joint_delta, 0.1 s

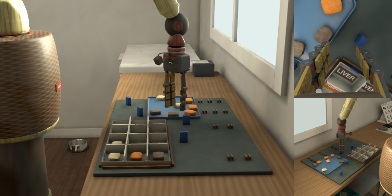R joints -3 38 39 76 -2 26 -37, 620 26 85, 0 -1 -100, 65 -76 1, 52. Torso joints 423. Camera 583 -1283 487, -5 96 -28, 100 5 -2

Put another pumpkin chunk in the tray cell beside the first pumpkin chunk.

R465540473450509533460500
